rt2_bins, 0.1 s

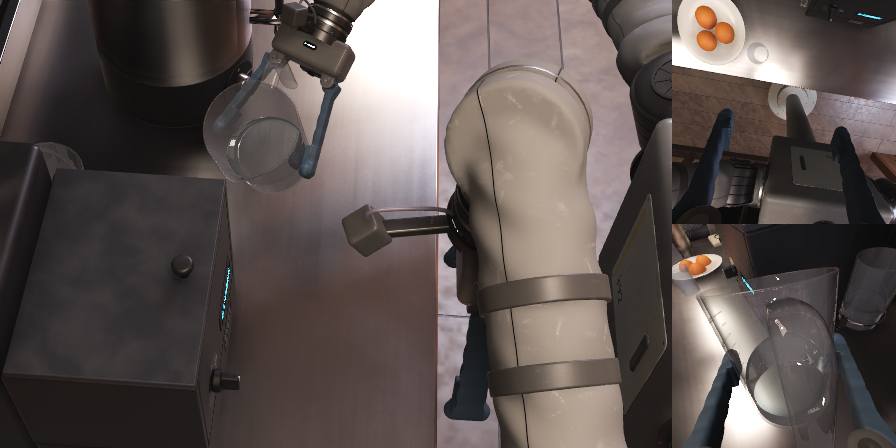R 526 -270 1049, 38 77 -51, 91 -41 5, 112. L 304 151 1368, 0 0 -100, 2 -100 0, 124. Camera 400 575 2123, 2 -56 -83, -100 -8 3

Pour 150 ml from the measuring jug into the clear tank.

0 142 126 132 121 131 113 43 128 128 128 128 128 128 0
